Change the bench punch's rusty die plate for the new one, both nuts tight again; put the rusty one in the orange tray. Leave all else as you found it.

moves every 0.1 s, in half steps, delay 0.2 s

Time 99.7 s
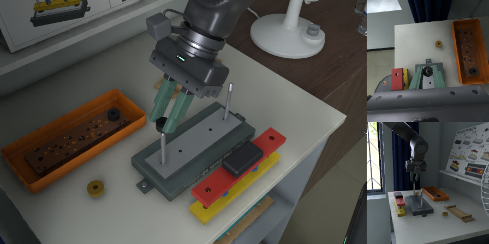C547 R491614356463586466432500573021e573501339

hold
hold
R502518500
R502538500
R500548500
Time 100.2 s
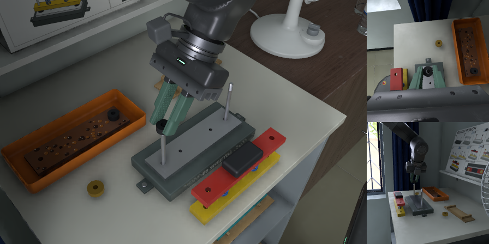C547 R491614356463586466432500573021e571502339

R502550500
R502548500
R502548500
R502546498
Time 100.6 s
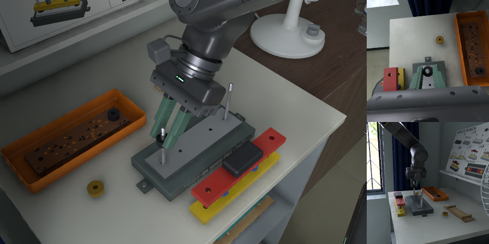C547 R491625356463586466432500573021e564505342

R502540498
R502528500
R502518500500500500517
R502508500
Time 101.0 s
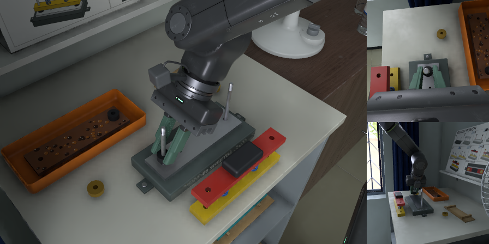C547 R491635356463586466432500573021e558508345

hold
hold
hold
hold
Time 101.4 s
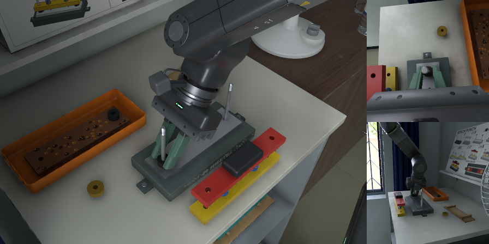C547 R491636356463586466432500573034e557508346

hold
hold
R502476498
R502448498
R502422500
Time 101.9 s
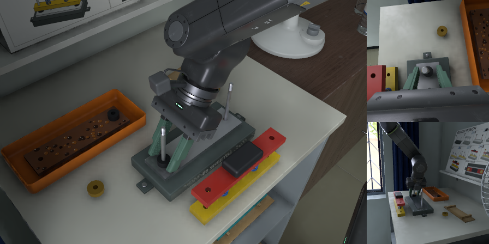C547 R491635356463586466432500573038e558508345

R502410500500500500504
R502410500
R500422502
R492444512500504500500
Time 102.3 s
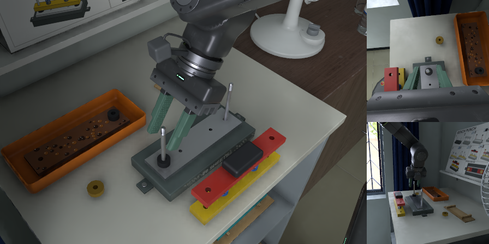C547 R491617356463586466432500573038e571502340

R478468526500508500500
R462496546500512500500
R448516562500518500500
R442532570500524500500
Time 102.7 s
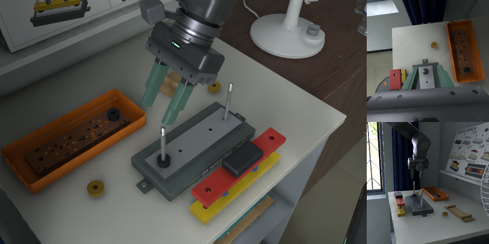C547 R486609362461587468436500577042e572502340

R440540572500526500500
R442546570500524500500
R444550568502524502500
R450558560502524502500
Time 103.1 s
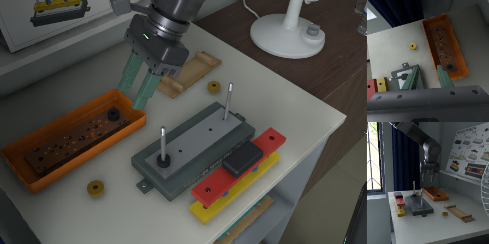C547 R473617377457587475451501587042e558509349

R460562550500522502500
R476554534500516502500
R490540516502508500500
R498520502502504500500
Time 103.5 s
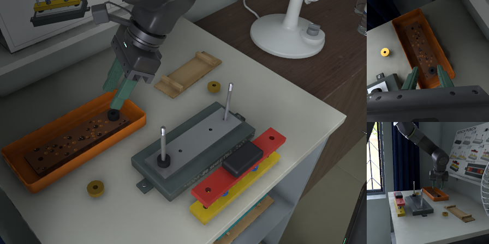C547 R464630388453586482465501593042e547517356

hold
R502500500
hold
hold
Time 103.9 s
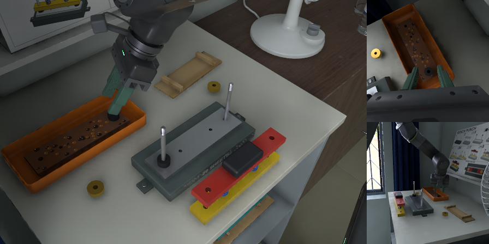C547 R464633389453587483466500594042e545518356

R502498498
hold
R502498496
hold
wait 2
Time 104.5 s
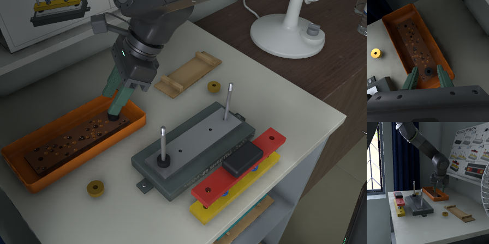C547 R464633388453587483466500594042e545518356

R502522502
R500544502
R500540502500502500500
R502522500500502500460
R504508498500500500460
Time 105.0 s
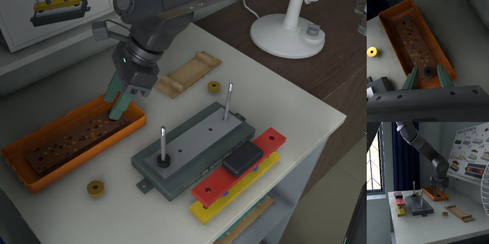C547 R463639389453587483466500594042e542521358

R502500498500498500460
hold
R502498500500500500466
hold
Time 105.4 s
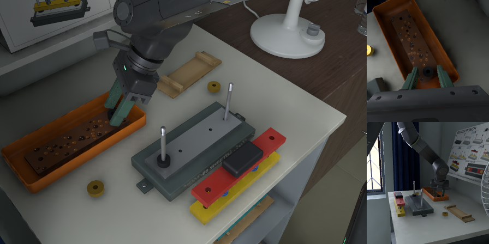C547 R464641389453587483466500594023e541522359

hold
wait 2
R502474498
R506450498500498502500
R528436498500494502500
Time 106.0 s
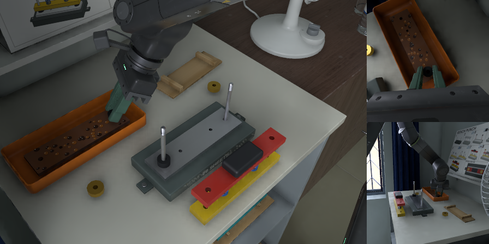C547 R464641389453587483466500594021e542521358

R552434496500488500500
R572434494500484500500
R586436492500480498500
R594442490500478498500
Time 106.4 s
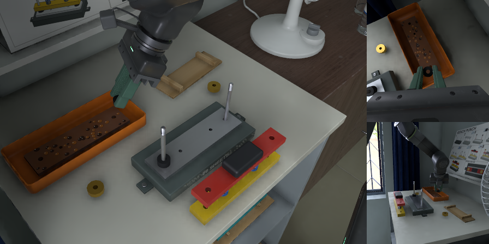C547 R471627388453586481461499592021e554512355

R598446492500480500500
R598450492498480500500
R600452490498478498500
R602456490500478498500
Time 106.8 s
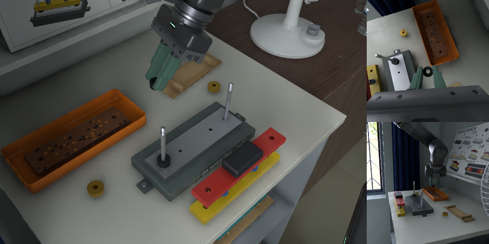C547 R489616387456586475449499586021e567505351

R600462490500480498500
R590476492500484498500
R572494494500488500500
R544514496500492500500
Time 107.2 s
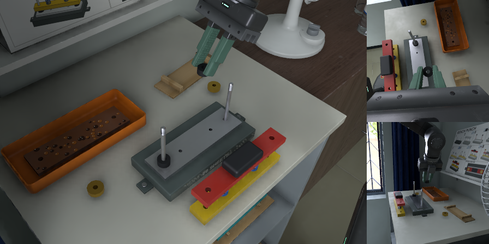C547 R512606384461586468435499576021e584499344

R520524498
R506518500
hold
hold
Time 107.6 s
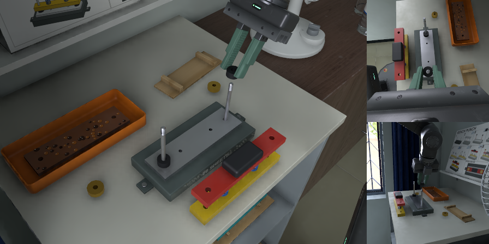C547 R521609384463586466432500573021e585499345

hold
hold
hold
R500502500
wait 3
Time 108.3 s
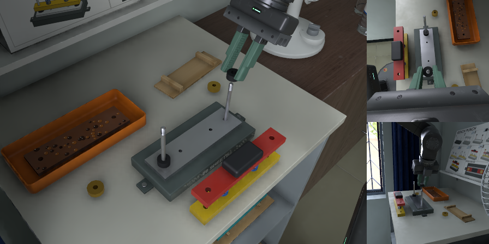C547 R521609384463587466432500573021e585499345

R500508498
R500516498
R500520498
R500518498
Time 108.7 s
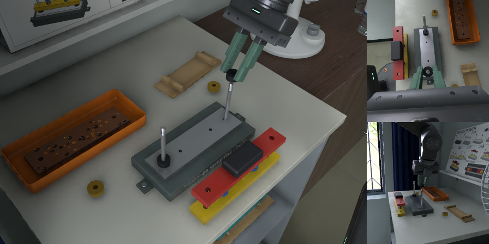C547 R521611384463587466432500573021e584499346

R500510500
hold
hold
hold
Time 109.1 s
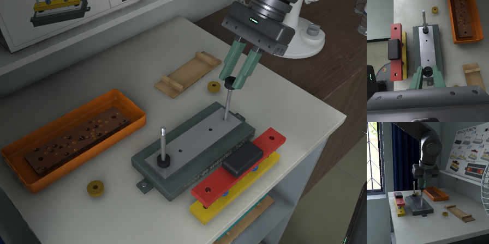C547 R520614384463587466432500573021e583500347

R500518498
R500538498
R500548498
R502550500
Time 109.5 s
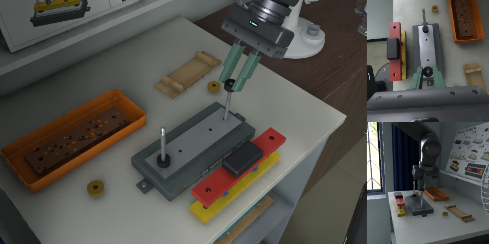C547 R520618384463587466432500573021e580501349

R502550500
R500548500
R502546498
R502540498
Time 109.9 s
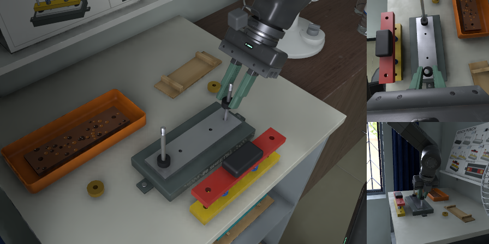C547 R520629384463586466432500573021e574504356

R500530500
R500518500500500500517
R502508498
hold
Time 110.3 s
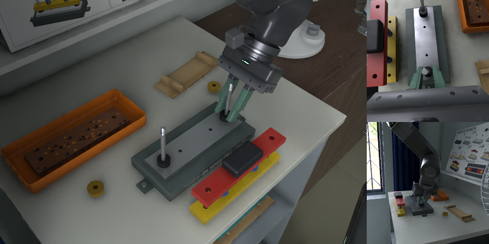C547 R520636384463586466432500573021e570507360

hold
hold
hold
R500470500
R500440500
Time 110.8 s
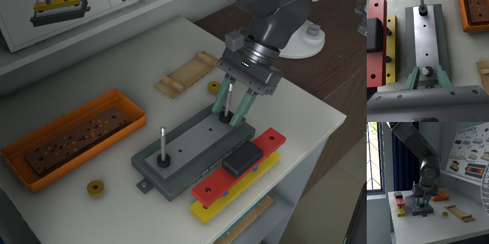C547 R520636384463586466432500573038e570507360

R502414498
R502402498500500500516
R502408496500500498500
R502428490502500496500
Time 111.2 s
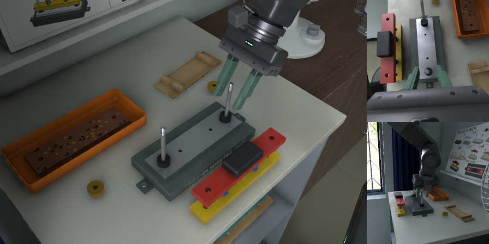C547 R520619384463586466432500573038e580501350

R504460470510500490500
R506488446516500484500
R510514420524500474500
R514532408530498468500
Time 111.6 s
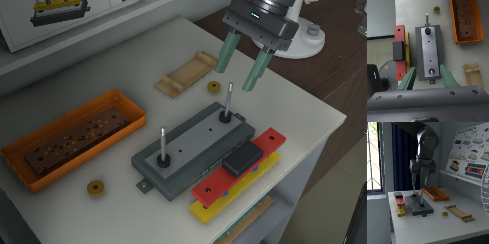C547 R521610378470591472432500573054e588498339

R514540404532498466500
R512540412530500468500
R510532430522500478500
R508524452514500488500
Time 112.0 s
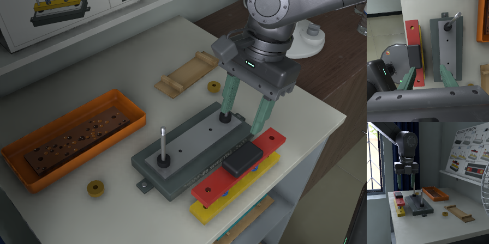C547 R524617358494600494431500573054e589497331

R504512476
R502504492500502498500
R502500500
hold
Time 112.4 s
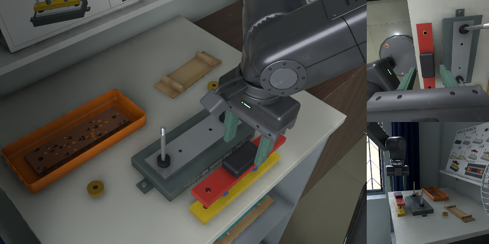C547 R525621351500600501432499573054e587497329

R500504500
R502526500
R502552502
R502570502
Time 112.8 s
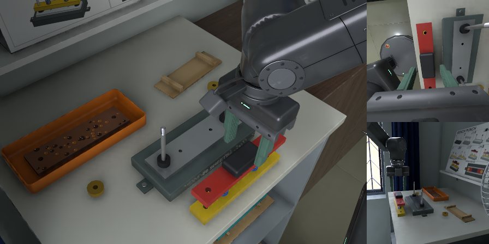C547 R525623351500600500432500573054e585498329

R500574500
R500570500
R500560500
R502540500
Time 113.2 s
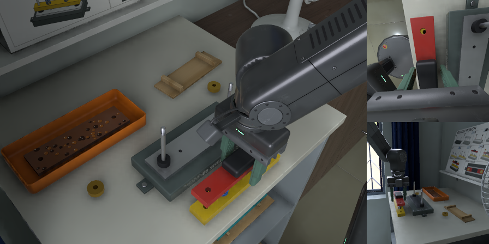C547 R524639351500600500432500573054e569502331

R502520500500502502460
R502508500500502502460
R502502500500498500460
hold
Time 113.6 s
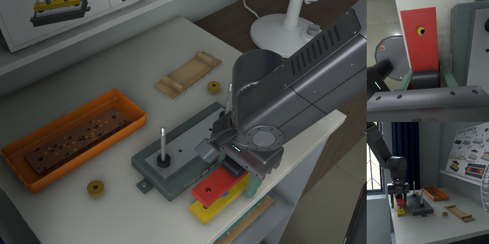C547 R525645351500600500433500574054e563504331

R502498500500498500460
R502498500500500500490
R502498500500500500490
R500498500500500500490
hold
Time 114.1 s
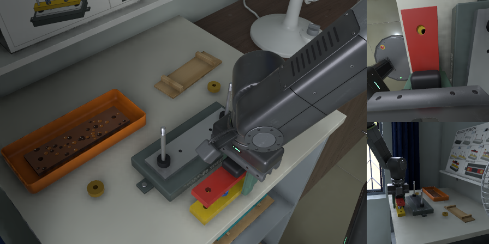C547 R525645351500600500432500573036e563504331

hold
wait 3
R502498502
hold
hold
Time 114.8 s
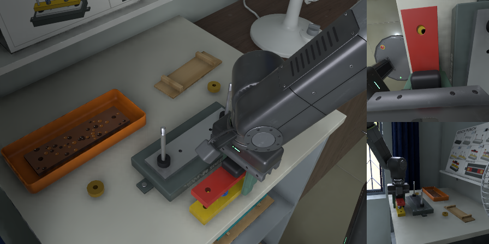C547 R525645351500600500432500573036e563504331

hold
R502470502
R498442504
R488416512
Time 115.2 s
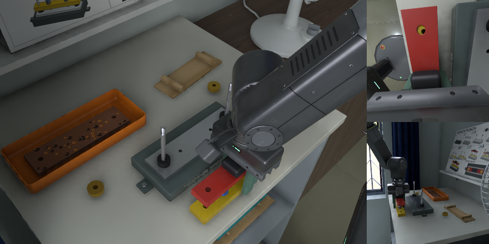C547 R525643352500600500432500573036e565503331

R476400524
R464396538
R456404546
R450414552
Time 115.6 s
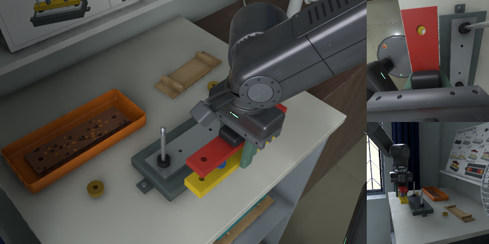C547 R521626355500600500432500573036e577499331

R450422554
R456442548
R464466536
R478496522
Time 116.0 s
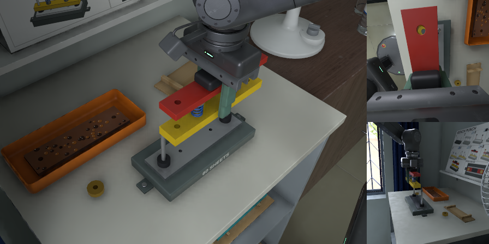C547 R509608368500600500432500573036e579499333

R492518510
R500514502
R502502500
hold
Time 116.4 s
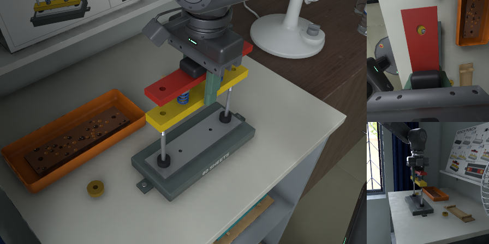C547 R506610371500600500432500573036e575500335

hold
R502502500
R502512498
R502516498
R504514500
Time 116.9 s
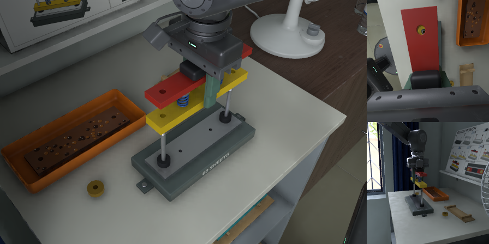C547 R506611371500600500432500573036e574500335

R504506500
hold
hold
R502512500
